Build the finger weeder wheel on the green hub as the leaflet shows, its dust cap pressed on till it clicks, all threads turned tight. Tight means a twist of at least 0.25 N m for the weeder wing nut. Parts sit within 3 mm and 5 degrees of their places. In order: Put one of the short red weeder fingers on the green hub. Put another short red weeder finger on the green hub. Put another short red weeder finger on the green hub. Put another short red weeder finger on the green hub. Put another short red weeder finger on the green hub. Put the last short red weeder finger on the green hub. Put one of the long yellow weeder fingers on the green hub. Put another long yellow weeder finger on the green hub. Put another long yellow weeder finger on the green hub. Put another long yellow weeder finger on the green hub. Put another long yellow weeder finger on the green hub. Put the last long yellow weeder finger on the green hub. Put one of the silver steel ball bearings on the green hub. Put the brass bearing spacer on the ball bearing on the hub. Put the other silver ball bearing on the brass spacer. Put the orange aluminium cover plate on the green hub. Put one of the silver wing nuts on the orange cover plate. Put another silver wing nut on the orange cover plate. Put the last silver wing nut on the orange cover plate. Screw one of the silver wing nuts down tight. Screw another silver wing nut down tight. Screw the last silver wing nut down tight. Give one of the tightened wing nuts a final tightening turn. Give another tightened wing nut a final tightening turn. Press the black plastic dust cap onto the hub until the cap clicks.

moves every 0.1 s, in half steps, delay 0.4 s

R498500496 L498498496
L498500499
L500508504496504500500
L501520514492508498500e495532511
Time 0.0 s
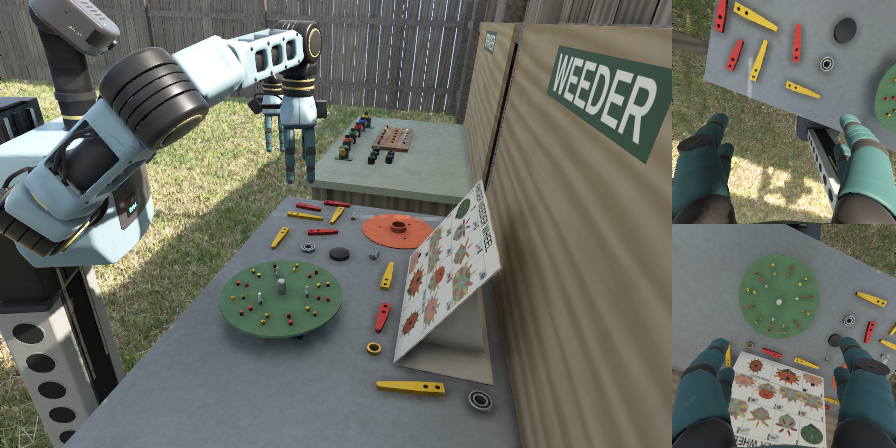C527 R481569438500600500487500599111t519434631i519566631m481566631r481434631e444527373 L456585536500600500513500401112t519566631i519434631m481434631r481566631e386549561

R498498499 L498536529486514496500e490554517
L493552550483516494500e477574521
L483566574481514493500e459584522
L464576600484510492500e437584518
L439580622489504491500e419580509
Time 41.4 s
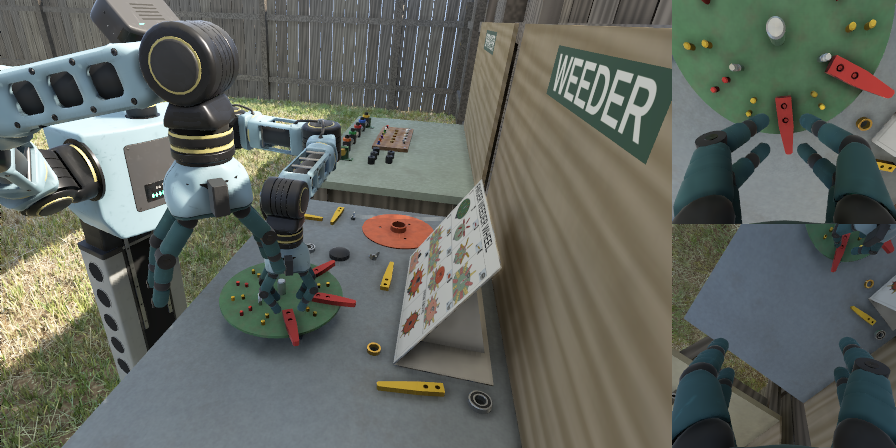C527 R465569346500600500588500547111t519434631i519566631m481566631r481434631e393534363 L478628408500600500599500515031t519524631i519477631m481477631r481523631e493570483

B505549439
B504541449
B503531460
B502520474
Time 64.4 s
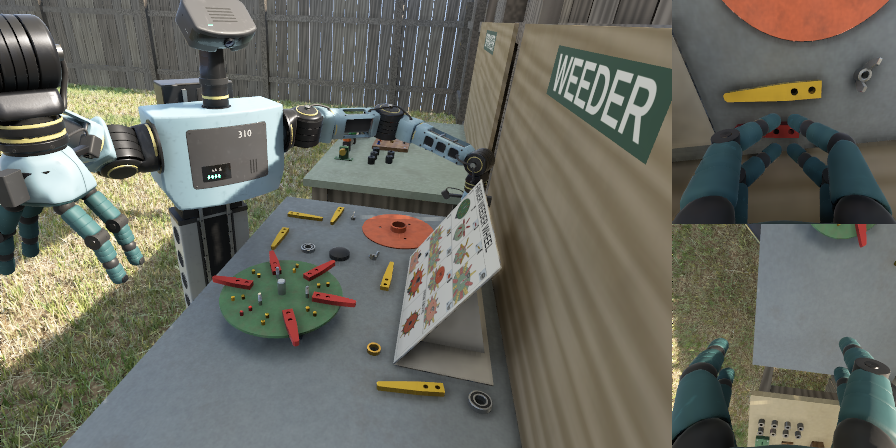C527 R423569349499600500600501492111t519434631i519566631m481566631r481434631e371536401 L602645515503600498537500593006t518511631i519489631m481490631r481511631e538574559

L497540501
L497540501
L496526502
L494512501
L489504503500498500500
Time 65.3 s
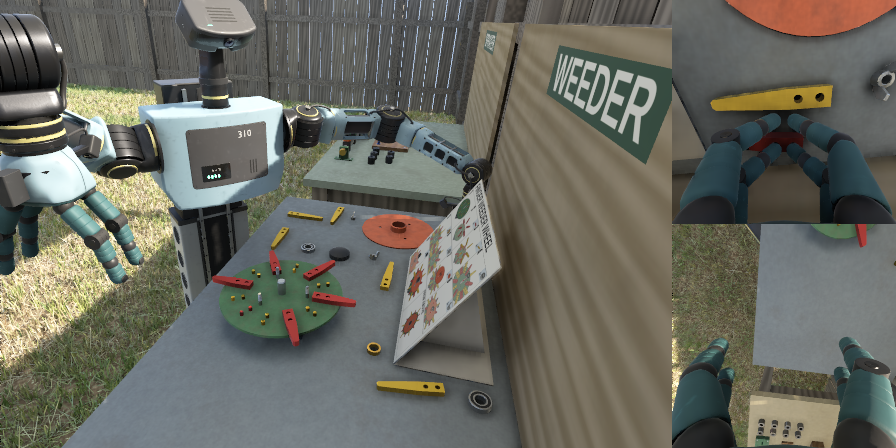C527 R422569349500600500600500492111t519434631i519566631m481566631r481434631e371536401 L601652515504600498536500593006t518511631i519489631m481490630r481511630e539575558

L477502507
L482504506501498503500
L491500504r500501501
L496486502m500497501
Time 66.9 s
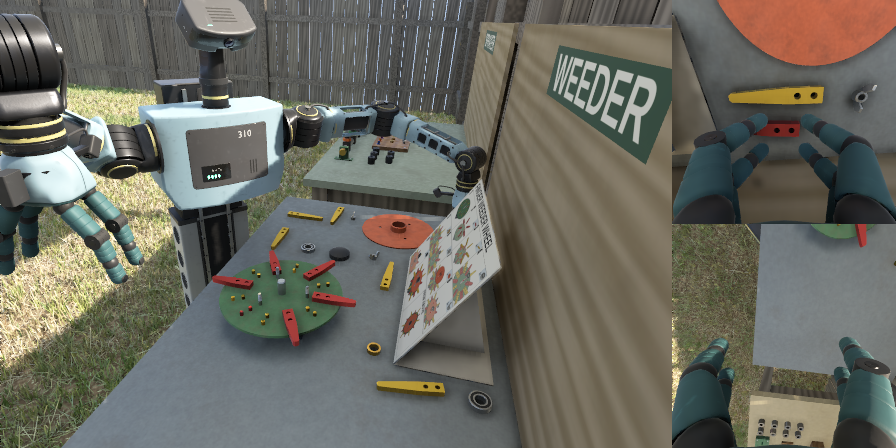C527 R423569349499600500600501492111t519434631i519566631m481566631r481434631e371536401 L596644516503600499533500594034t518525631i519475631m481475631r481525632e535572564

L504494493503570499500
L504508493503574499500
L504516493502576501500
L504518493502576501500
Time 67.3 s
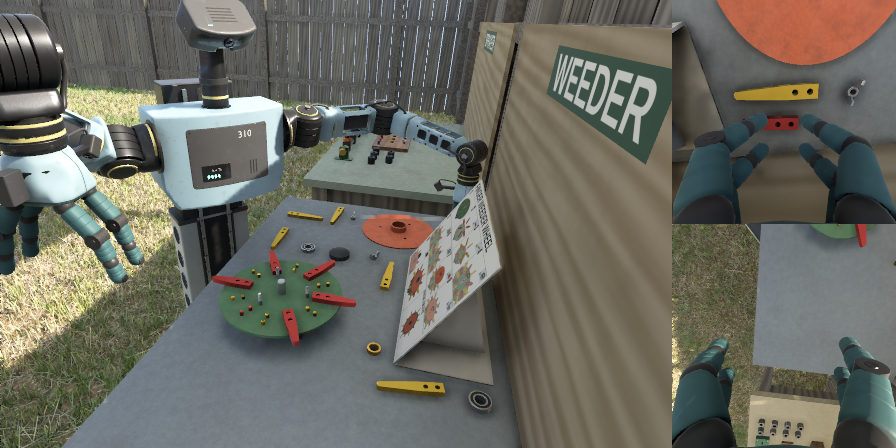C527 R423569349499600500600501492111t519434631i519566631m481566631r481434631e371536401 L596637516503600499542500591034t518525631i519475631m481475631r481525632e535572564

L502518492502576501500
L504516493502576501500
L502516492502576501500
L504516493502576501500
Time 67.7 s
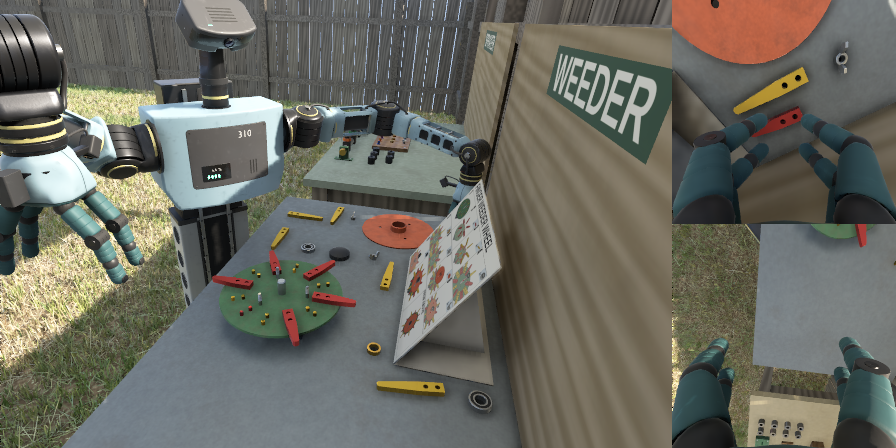C527 R423569349499600500600501492111t519434631i519566631m481566631r481434631e371536401 L597639515502600499578499562034t518525631i519475631m481475631r481525632e536572562

L501518494502576501500
L503516495500574500500
L501514494500564500500
L502510497500550500500
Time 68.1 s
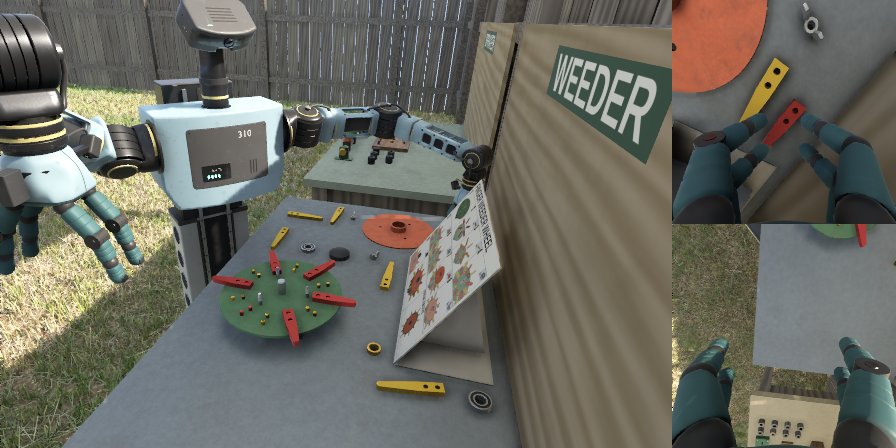C527 R423569349499600500600501492111t519434631i519566631m481566631r481434631e371536401 L598642513501600499597500525034t518525631i519475631m481475631r481525632e538573560

L499506497501530498500
hold
hold
hold
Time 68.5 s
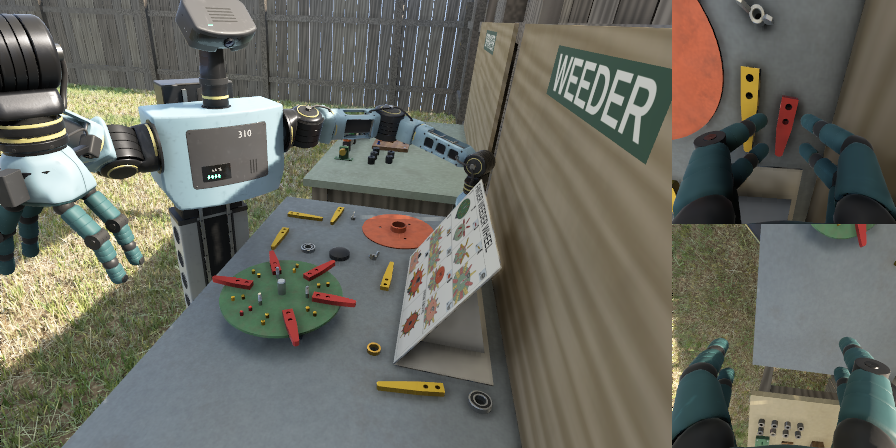C527 R423569349499600500600501492111t519434631i519566631m481566631r481434631e371536401 L599646512500600500597500476034t518525631i519475631m481475631r481525632e539575557

hold
L499512502
L499528502t500495500i500505500m500504500r500494499
L499540502
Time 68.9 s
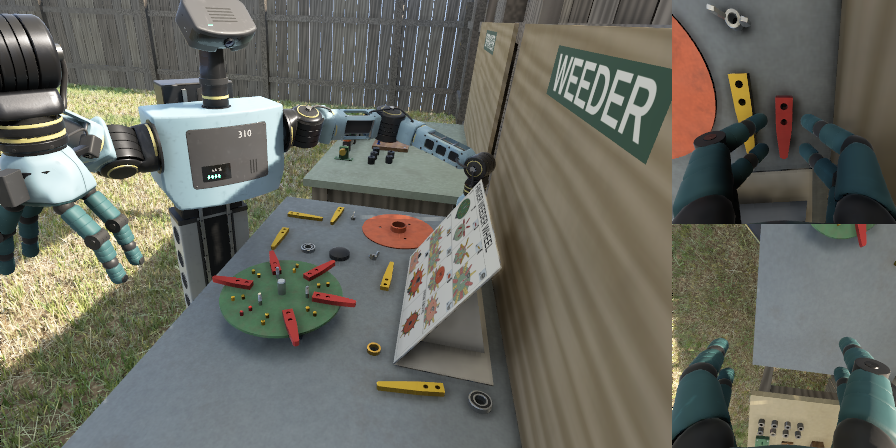C527 R423569349499600500600501492111t519434631i519566631m481566631r481434631e371536401 L599646512500600500594500467034t518525631i519475631m481475631r481525632e539575557

L499540502i500505500m500504500r500494499
L497528501t500495500i500505500m500504500r500495500
Lt500495500i500505500m500504500r500495500
Lt500495500i500505500m500504500
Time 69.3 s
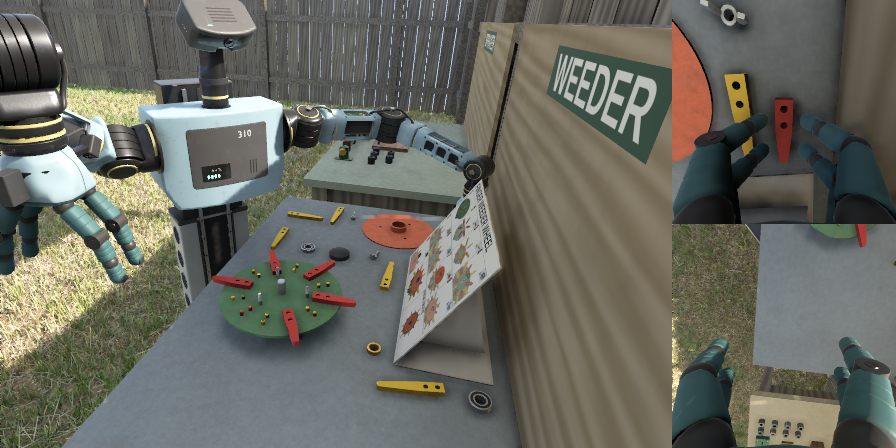C527 R423569349499600500600501492111t519434631i519566631m481566631r481434631e371536401 L599649512500600500594500467030t518523631i519477631m481476631r481523631e539575557

Lt501500500i500501500m500504500r500495500
Lt500501500m500504500r500495500
L496496502t500497499i500506498m500503499r500496499
L489480507t500491497i500512496m500509497r500491496
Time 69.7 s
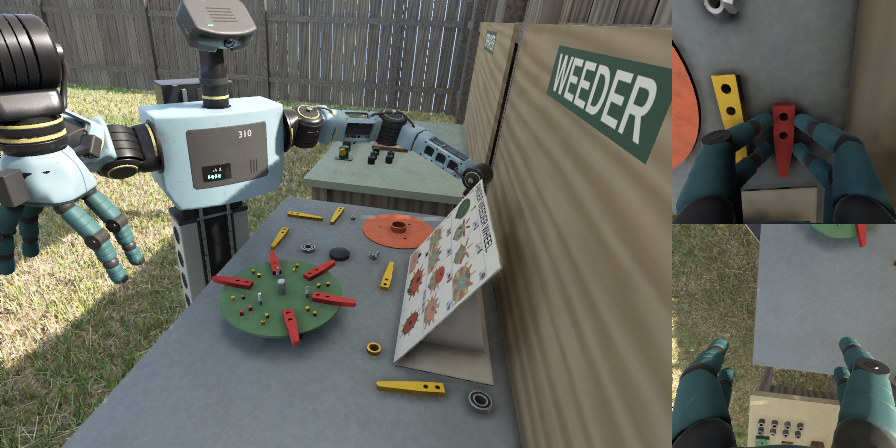C527 R423569349499600500600501492111t519434631i519566631m481566631r481434631e371536401 L599654512500600500594500467020t518517631i519482632m481481631r481517631e540577555

L474462515t500488496i500518493m500515494r500485493
L442450525i500518493m500516494r500484493
L409446533
L389442521499504502500
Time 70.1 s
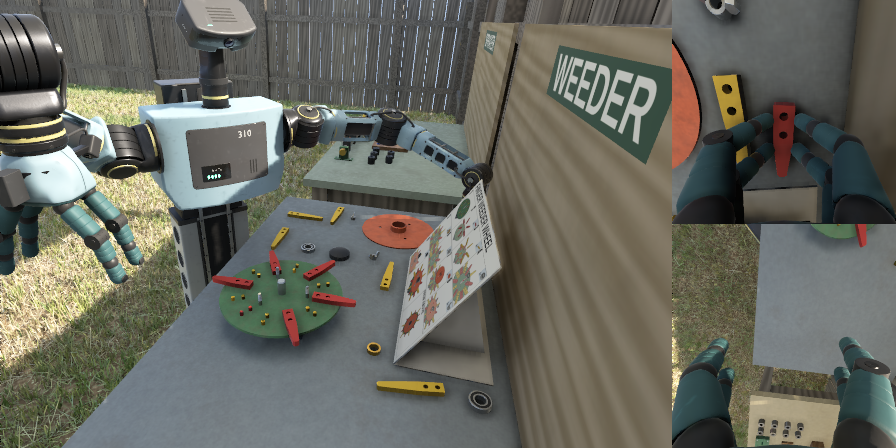C527 R423569349499600500600501492111t519434631i519566631m481566631r481434631e371536401 L599653512500600500594500467018t519517631i519482631m481482631r481515631e539576556

L382438501499506502500
L384436483501508503500
L384436476501508503500
L382438470501508503500e468486530
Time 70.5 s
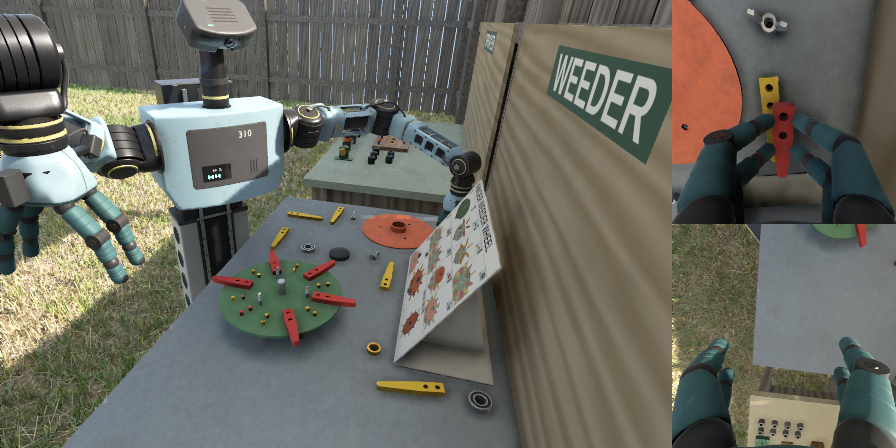C527 R423569349499600500600501492111t519434631i519566631m481566631r481434631e371536401 L588646516501600500594499467017t519516631i519483631m481483631r481514631e535572565

L383442466500508504500e477498521
L383450454500510504500
L386458444500510504500
L389468432501510503500
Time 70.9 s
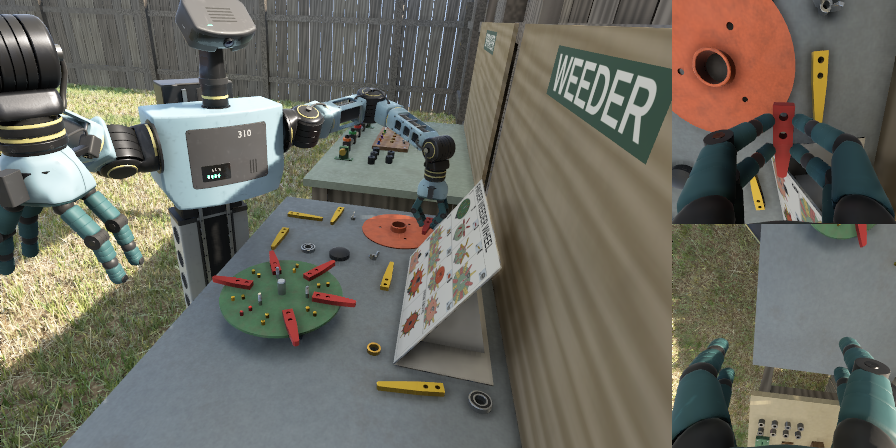C527 R423569349499600500600501492111t519434631i519566631m481566631r481434631e371536401 L568634514501600500593499463017t519516631i519483631m481483631r481514631e526565575

L394478423501510503500
L400486411499510502500
L406492405499510502500
L408496401499510502500
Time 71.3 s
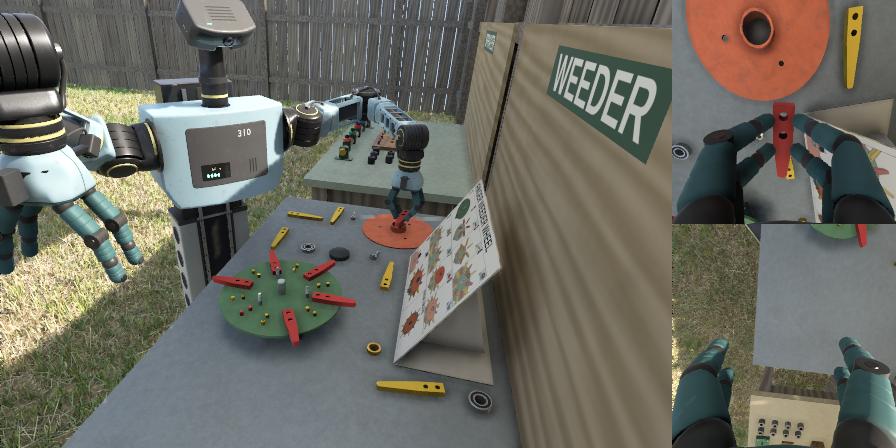C527 R422569349499600500600501492111t519434631i519566631m481566631r481434631e371536401 L547626505501600500591499458017t519516631i519483631m481483631r481514631e523564578

L407498403499510502500
L402500407499510502500
L397500411499508502500
L396498413499508502500
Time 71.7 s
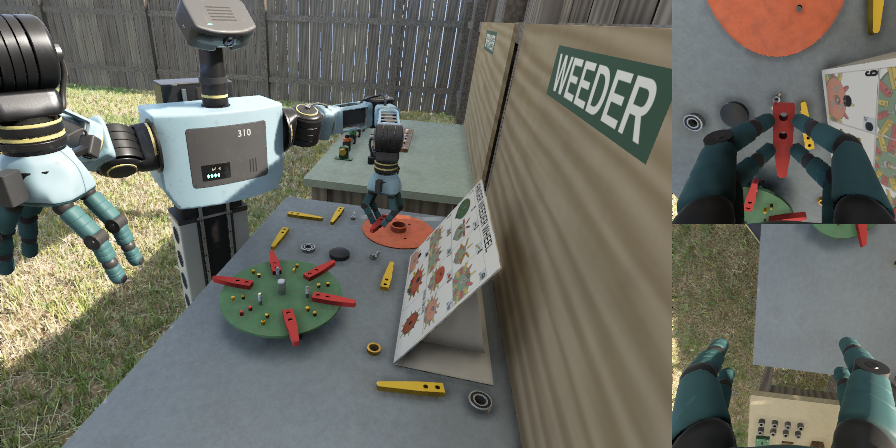C527 R423569349499600500600501492111t519434631i519566631m481566631r481434631e371536400 L530623489501600501588500452017t519516631i519483631m481483631r481514631e533568568

L396498413497510501500e514532344
L399498412497510501500e500524347
L403500410499510502500e484518350
L404500408499510502500
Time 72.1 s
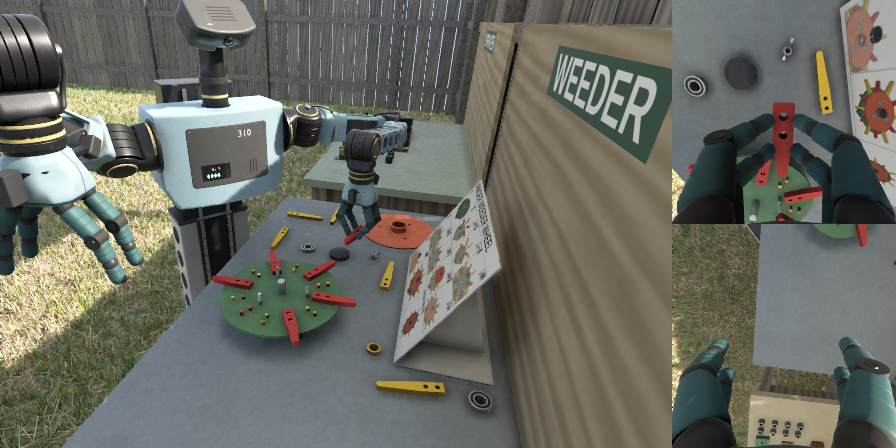C527 R423569348499600500600501492111t519434631i519566631m481566631r481434631e371536401 L513623472500600501585500448017t519516631i519483631m481483631r481514631e544577544

L404500408499510502500
L404498408497510501500e450484371
L406498409497510501500e440472379
L407500407497508501500
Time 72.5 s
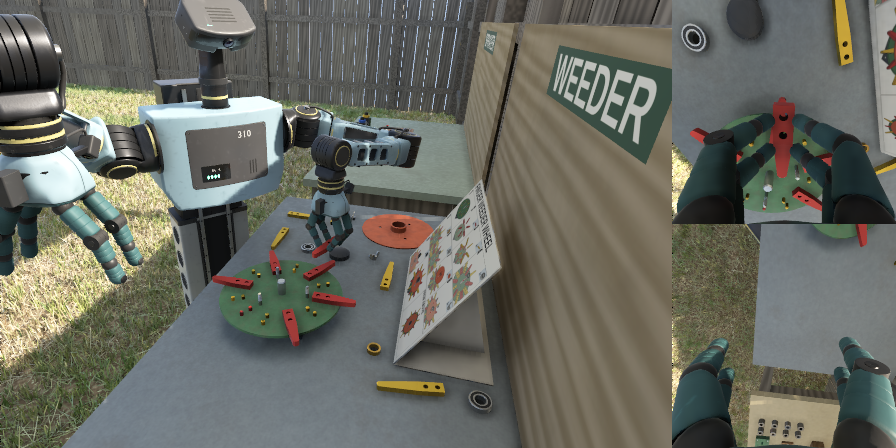C527 R422569348499600500600501492111t519434631i519566631m481566631r481434631e371536401 L493623454500600501581500442017t519516631i519483631m481483631r481514631e543582510

L407500407497508501500
L407498407497508501500
L407502410497510501500
L412518413496510502500
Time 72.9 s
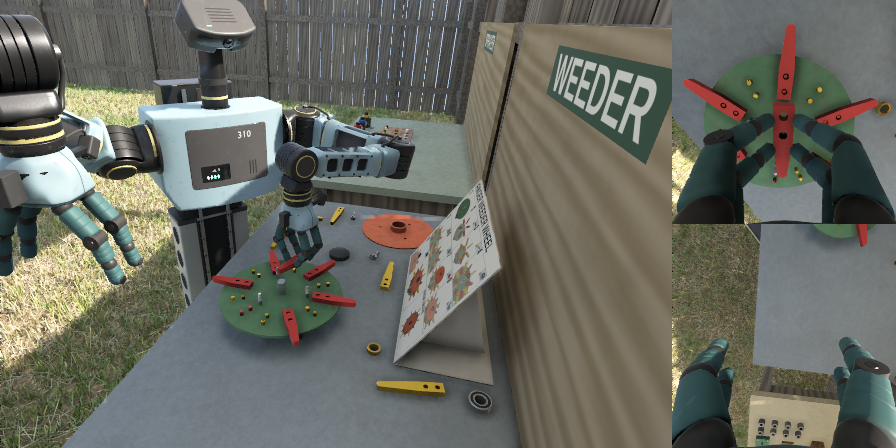C527 R422569348500600500600500492111t519434631i519566631m481566631r481434631e371536401 L476623437501600501578500437017t519516631i519483631m481483631r481514631e532579487

L422536421496508502500
L448554447
L473560474497502501500r500486494
L494546494
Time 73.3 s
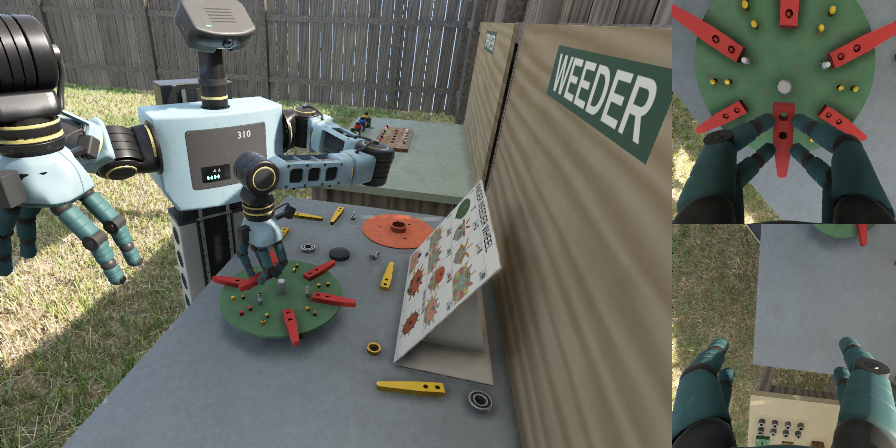C527 R422569348500600500600500492111t519434631i519566631m481566631r481434631e371536401 L459624420501600501574500433017t519516631i519483631m481483631r481514631e516578470

hold
hold
hold
hold
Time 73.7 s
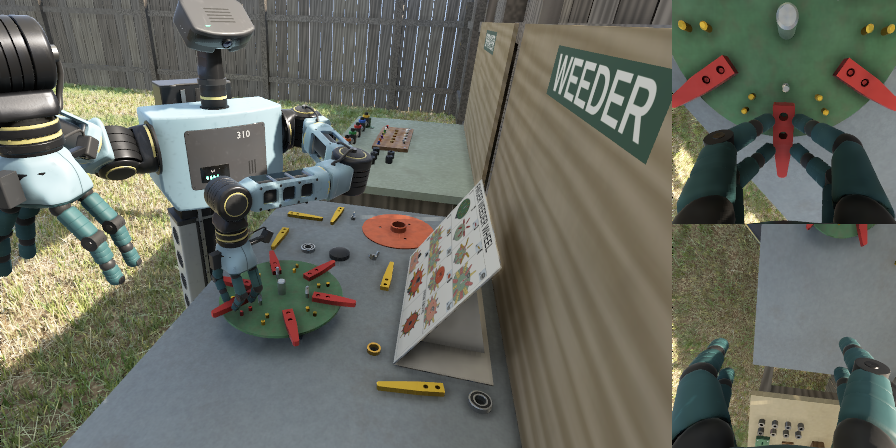C527 R422569348500600500600500492111t519434631i519566631m481566631r481434631e371536401 L452633413500600501573500431017t519516631i519483631m481483631r481514631e507581466

hold
hold
L502498504
hold
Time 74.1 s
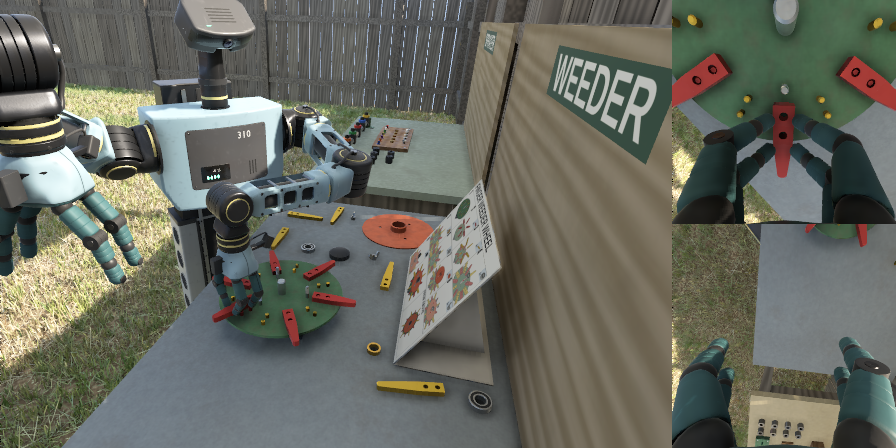C527 R422569348500600500600500492111t519434631i519566631m481566631r481434631e371536401 L452635413500600500573500431017t519516631i519483631m481483631r481514631e508582466

L502498504
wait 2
L501508503
L501516503500498500500
L501524503
L501524503
L501516503
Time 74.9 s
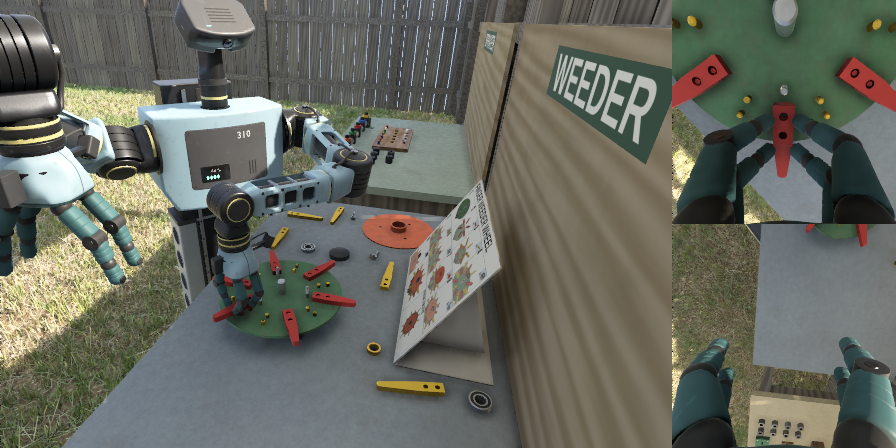C527 R422569348500600500600500492111t519434631i519566631m481566631r481434631e371536401 L453634413500600500573500431017t519516631i519483631m481483631r481514631e508582466

hold
hold
hold
Lt500492497i500514494m500512495r500490496
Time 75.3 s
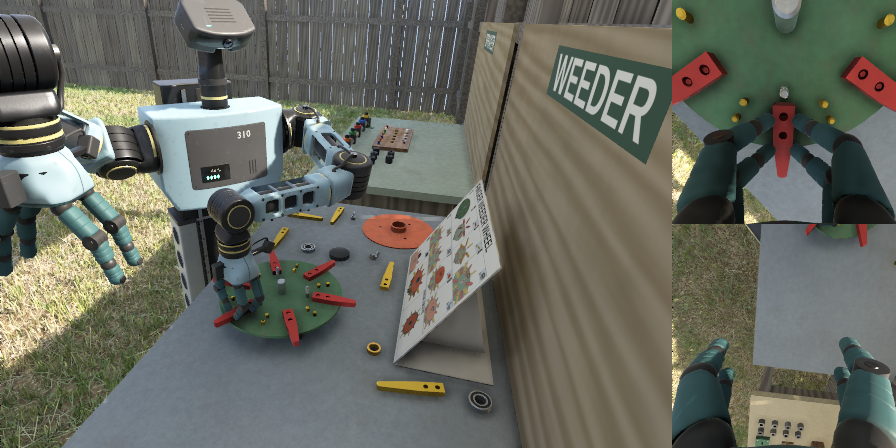C527 R422569348500600500600500492111t519434631i519566631m481566631r481434631e371536401 L453639413500600500573500432017t519516631i519483631m481483631r481514631e508584467

Lt500497499i500505499m500504499r500497499
Lt500501500i500499500m500499500r500501500
Lt500503500i500497500m500496500r500503500
L501500503t500505500i500495500m500495500r500505500
Lt500507500i500494500m500493500r500508500
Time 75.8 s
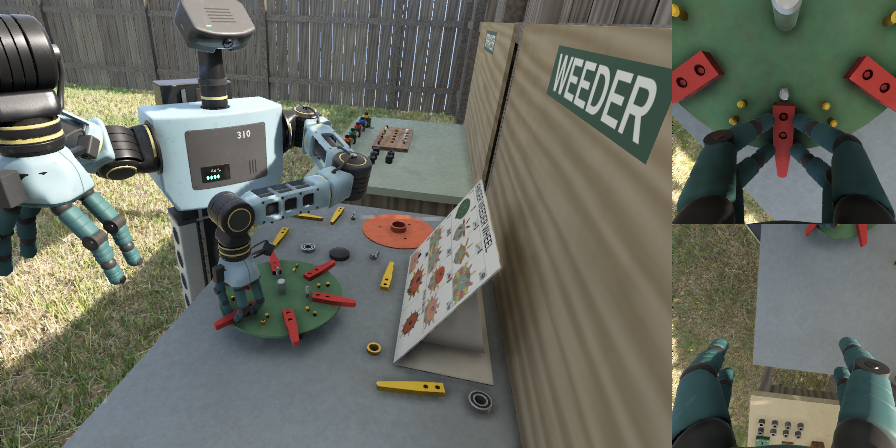C527 R422569348500600500600500492111t519434631i519566631m481566631r481434631e371536401 L453639413500600500573500432017t519516631i519483631m481483631r481515631e508584467

Lt500505500i500496500m500496500r500506500
Lm500498500
L501494503
L504472505
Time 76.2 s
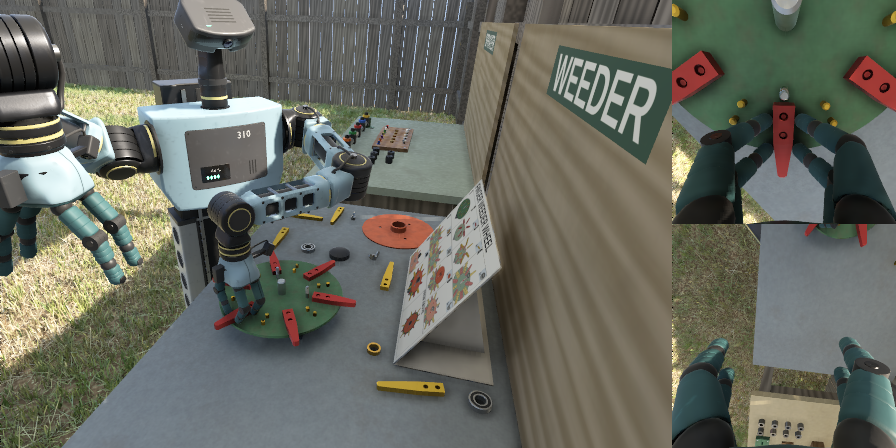C527 R422569348500600500600500492111t519434631i519566631m481566631r481434631e371536401 L453639413500600500573500432027t519521631i519478631m481478631r481520631e508584467

L511450509500498500500t500501500i500499499m500499500r500502500
L539438529500494500500
L570440547500488500500i500499500
L595452563500484500500
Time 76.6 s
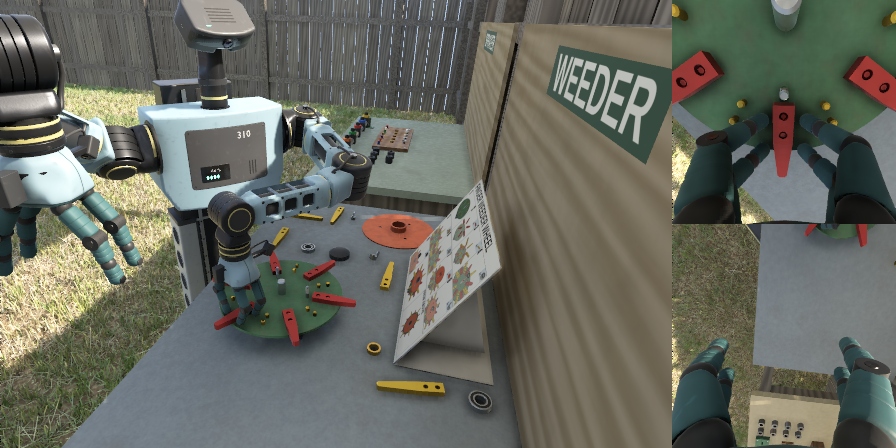C527 R422569348500600500600500492111t519434631i519566631m481566631r481434631e371536401 L453638413500600500573500432032t519524631i519476631m481476631r481523631e508583467

L608464569500482500500
L612480573500482500500
L612496573503482499500
L611510575503482499500
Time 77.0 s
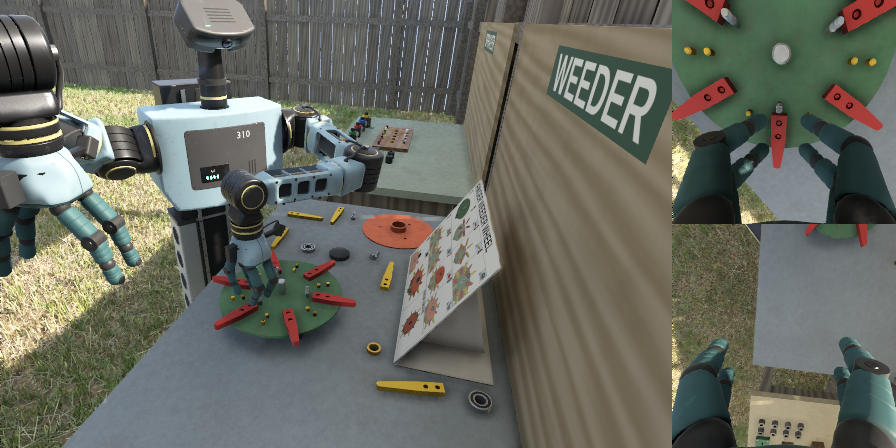C527 R422569348500600500600500492111t519434631i519566631m481566631r481434631e371536401 L463628420500600499577500437033t519525631i519475631m481475631r481525631e519579473

L612518573503482499500
L612526573503482499500
L612534573503482499500
L609540574501482498500
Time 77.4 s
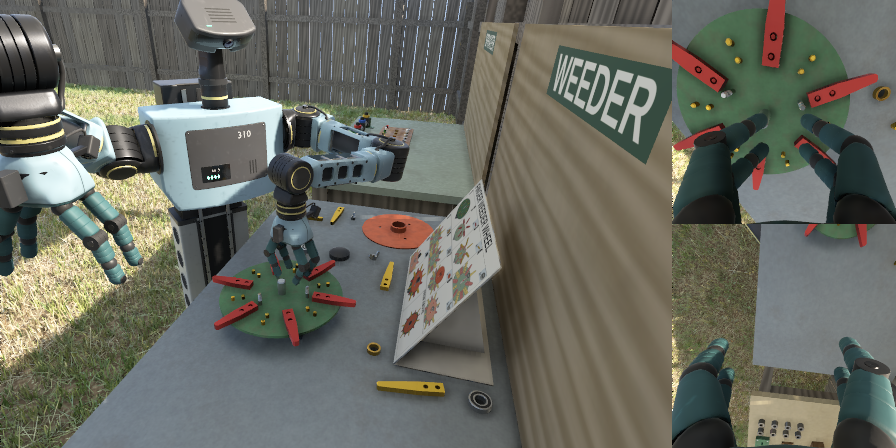C527 R422569348500600500600500492111t519434631i519566631m481566631r481434631e371536401 L483626432500600499584500446034t519525631i519475631m481475631r481525631e534579489

L608542573501482498500
L604544571501484498500
L605546569503484499500
L605548569501484498500
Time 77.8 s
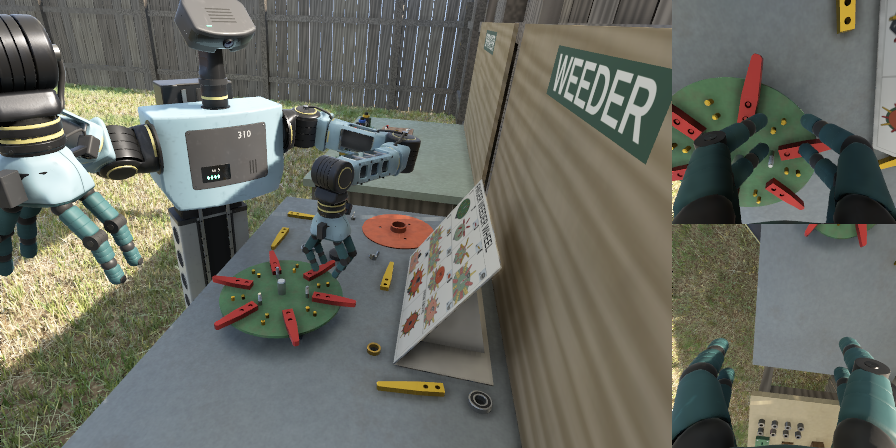C527 R422569348500600500600500492111t519434631i519566631m481566631r481434631e371536401 L500630443499600499589500454034t519525631i519475631m481475631r481525631e542581505

L602546567500482500500
L588538559500486500500
L570530547501488498500
L542516528
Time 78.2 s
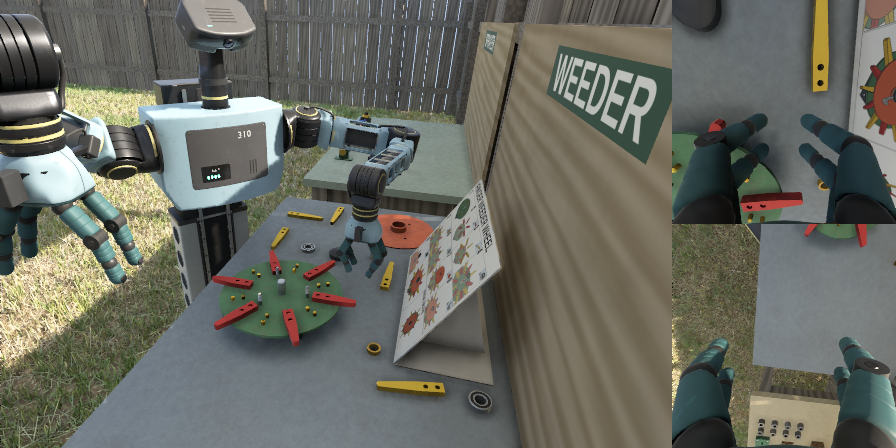C527 R422569349500600500600500492111t519434631i519566631m481566631r481434631e371536401 L519639456500600500593500464034t519525631i519475631m481475631r481525631e545582526

hold
L502500504
hold
hold
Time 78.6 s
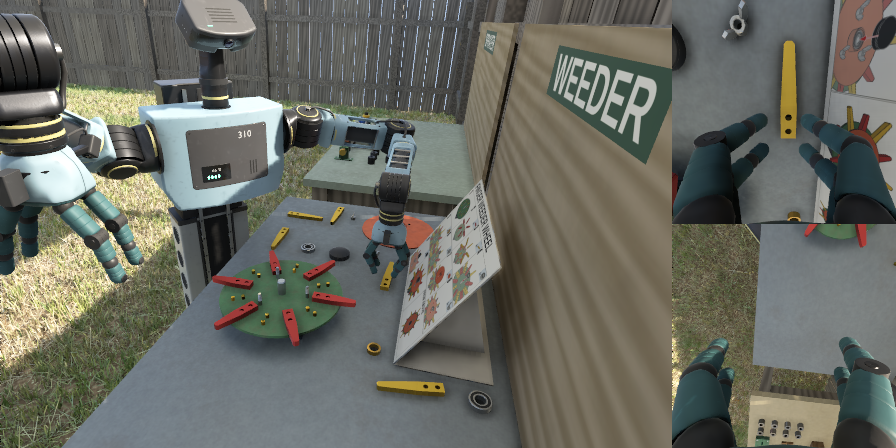C527 R423569349500600500600500492111t519434631i519566631m481566631r481434631e371536401 L535646466499600500596501472034t519525631i519475631m481475631r481525631e544581540

hold
hold
L498498499
L497498498
hold
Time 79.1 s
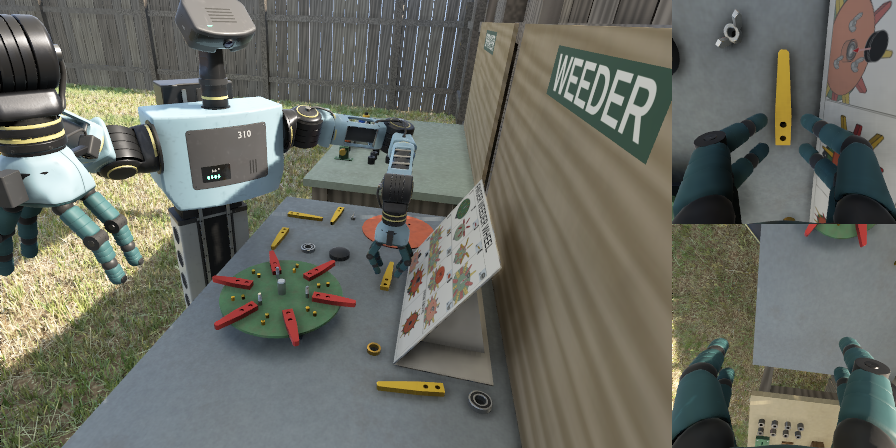C527 R422569349499600500600501492111t519434631i519566631m481566631r481434631e371536401 L536646466500600500596500472034t519525631i519475631m481475631r481525631e544581542

L497500501
hold
hold
L498514503
L498528503t500495500i500505500m500505500r500495500
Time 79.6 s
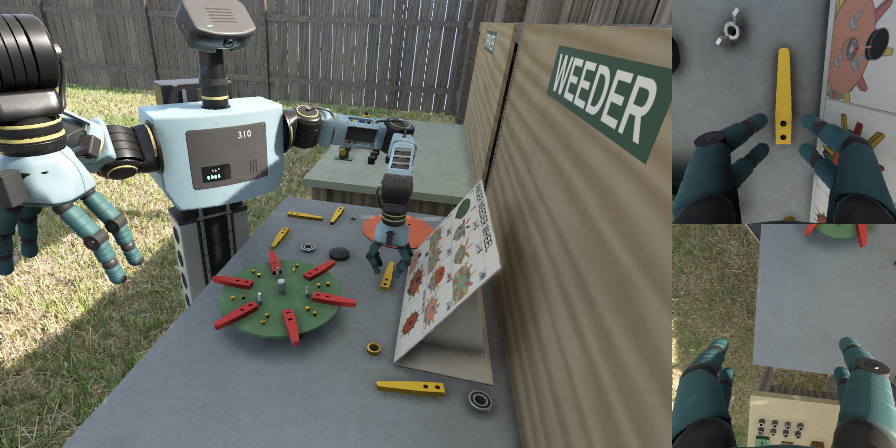C527 R422569349500600500600501492111t519434631i519566631m481566631r481434631e371536401 L536646466500600500596500472034t519525631i519475631m481475631r481525631e544581542

L498540503
L501540503i500506500r500495500
L501528503t500495500i500506500m500505500r500495500
L499512502t500496500i500505500m500504500r500495500
Lt500496500i500506500m500504500r500495500
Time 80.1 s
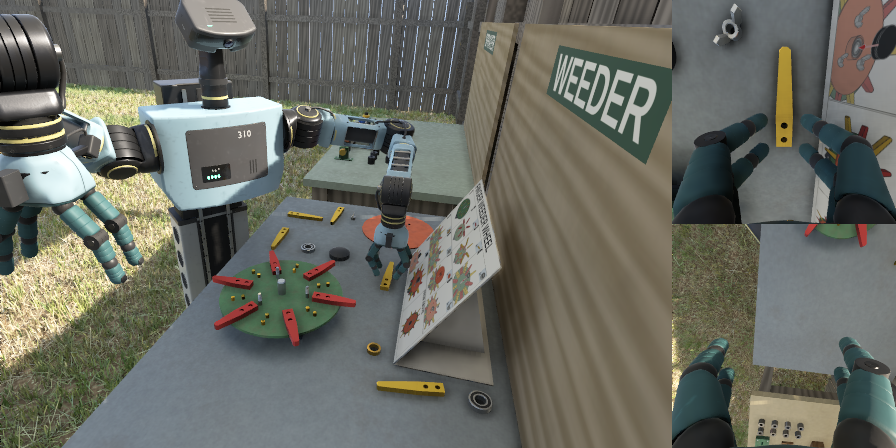C527 R422569349500600500600500492111t519434631i519566631m481566631r481434631e371536401 L536648466500600500596500472032t519524631i519476631m481476631r481525631e544581541

Lt499500500i500501500m500505500r500498500
Lt500497499i500505498m500504499r500496499
L499496502t500493497i500511495m500510496r500490496
L497476501t500489496i500517493m500515493r500483493
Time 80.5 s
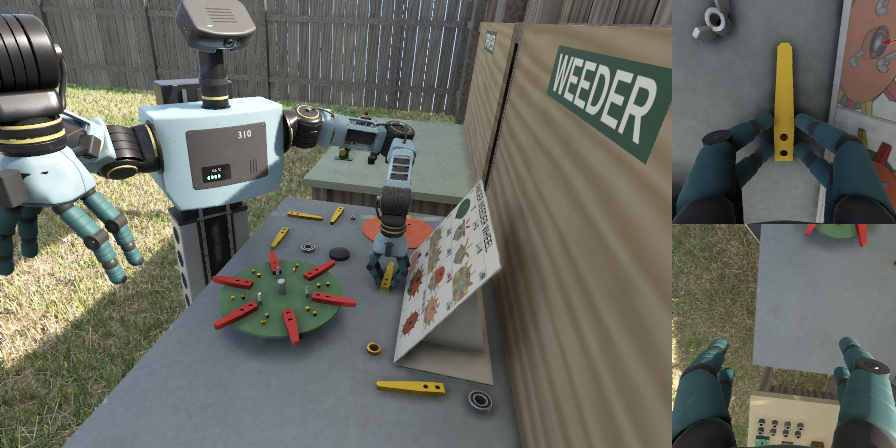C527 R423569349499600500600501492111t519434631i519566631m481566631r481434631e371536401 L536654466500600500596500472019t519518631i519482631m481482631r481519631e544583541

L494452499500504500500
L473430483500520500500
L449422469500538500500e509484463
L424428451500556500500
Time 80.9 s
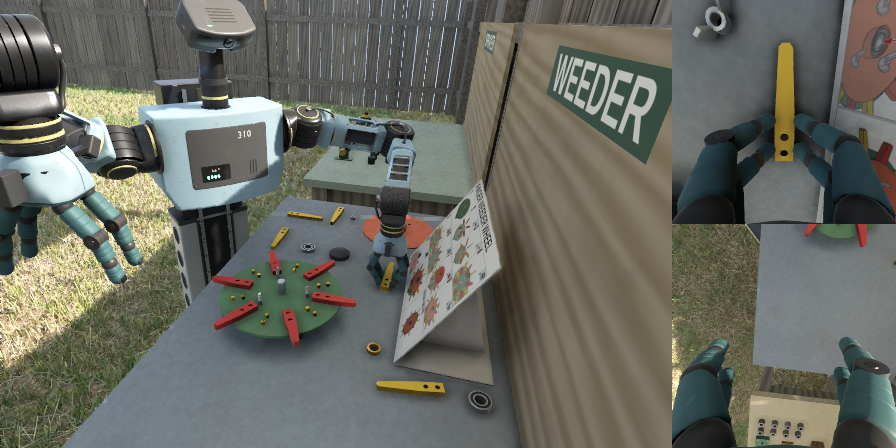C527 R422569349500600500600500492111t519434631i519566631m481566631r481434631e371536401 L536654466500600500596500472017t519517631i519484631m481483631r481518631e544583541

L411444443500566500500
L403464436500572500500
L399478436499574502500
L399486436499576502500
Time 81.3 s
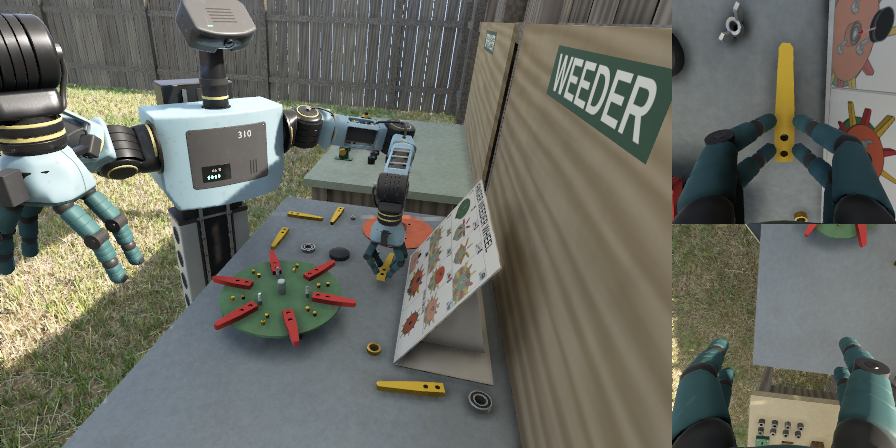C527 R423569349499600500600501492111t519434631i519566631m481566631r481434631e371536401 L532643464500600500593500462016t518516630i519485631m481484630r481517631e544581539

L400492437499574502500
L414496445500564500500
L434498459500550500500
L461498479499530502500
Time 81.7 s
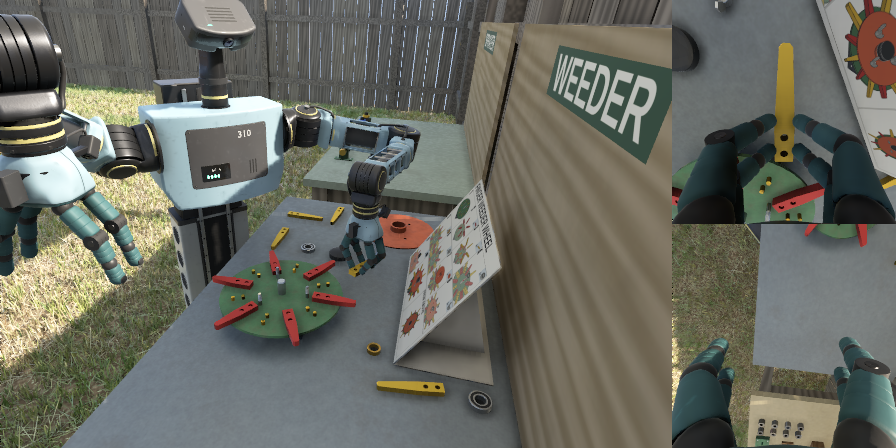C527 R422569348499600500600501492111t519434631i519566631m481566631r481434631e371536401 L515635452500600500569500427016t518516630i519485631m481484630r481517631e545581523

L484500492
hold
hold
hold
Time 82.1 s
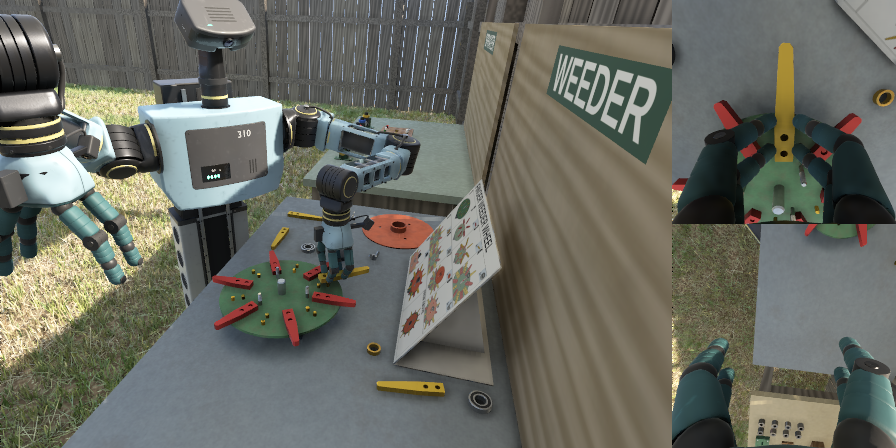C527 R422569348500600500600500492111t519434631i519566631m481566631r481434631e371536401 L498635441500600501531501405016t518516630i519485631m481484630r481517631e541583504

L499498502
hold
L499502502
L501512503
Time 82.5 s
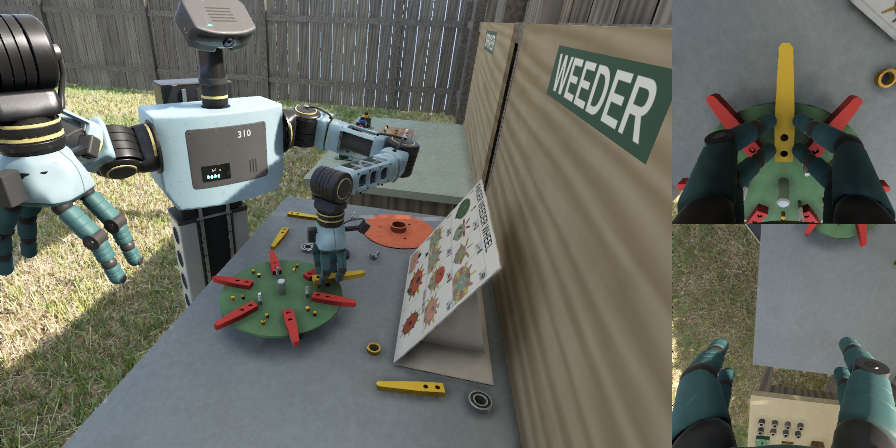C527 R422569348500600500600500492111t519434631i519566631m481566631r481434631e371536401 L497635441499600500528500404016t518516630i519485631m481484630r481517631e541583504

L500520504
L500526504
L499522502
hold
hold
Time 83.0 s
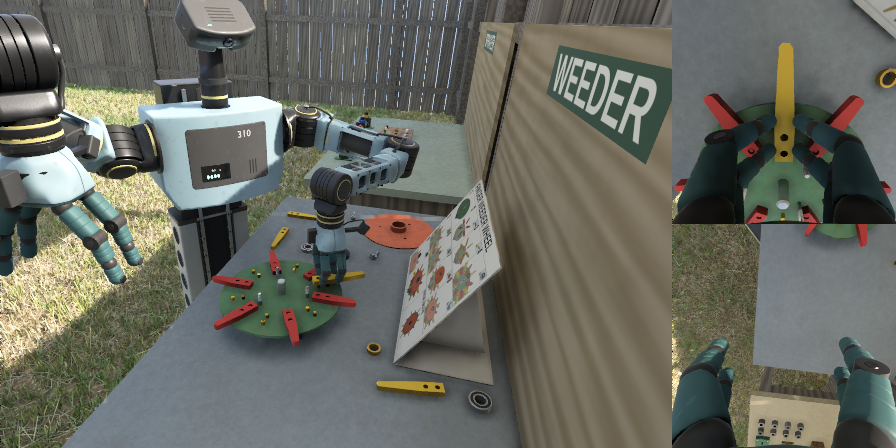C527 R422569348500600500600500492111t519434631i519566631m481566631r481434631e371536401 L497636441499600500528500404016t518516630i519485631m481484630r481517631e541584504

hold
Lt500495498i500508497m500507497r500492497
Lt500499500i500499500m500499500r500499500
Lt500502500i500498500m500498500r500502500
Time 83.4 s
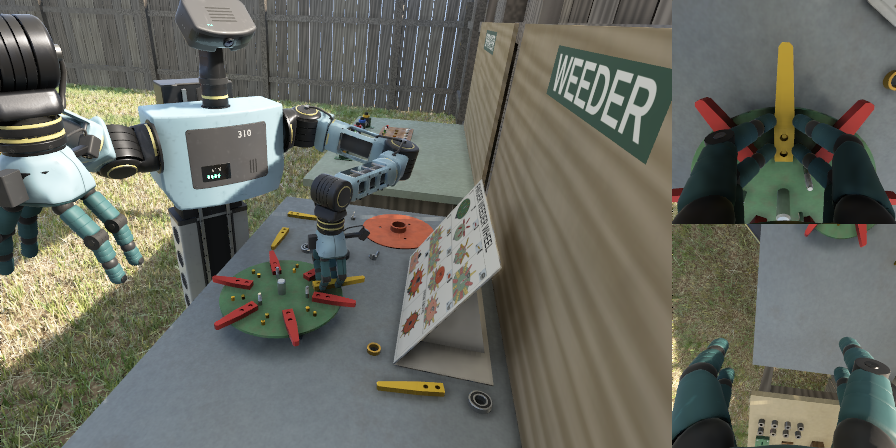C527 R422569349500600500600500492111t519434631i519566631m481566631r481434631e371536401 L497639441499600500528500404017t518516630i519484631m481483630r481517631e541585504

Lt500505500i500496500m500496500r500504500
Lt500505500i500496500m500496500r500505500
hold
Lt500502500i500496500r500503500
Lt500502500r500502500
L501486506500498500500m500499500
L503460507e504476500
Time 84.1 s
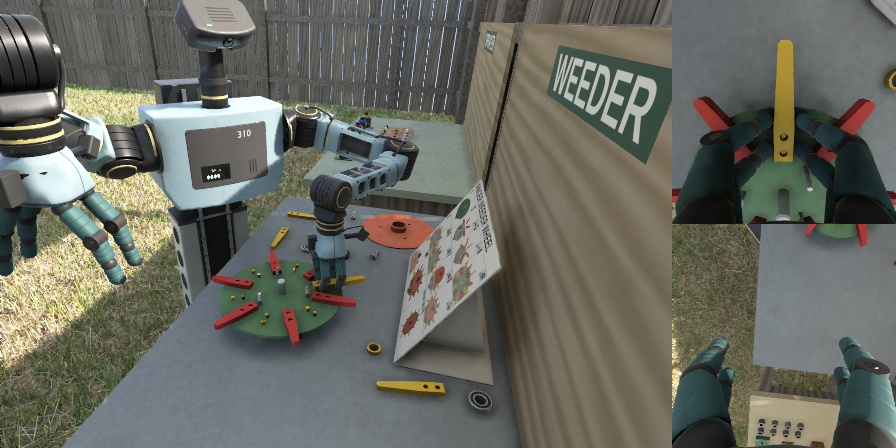C527 R422569348500600500600500492111t519434631i519566631m481566631r481434631e371536401 L497639441499600500528500404026t518522630i519479631m481478631r481522631e541585504

L519448526500492500500t500502500i500498500m500497500r500502500
L545454556500484500500
L569472587500476500500
L582486604500472500500
L586496609501468498500
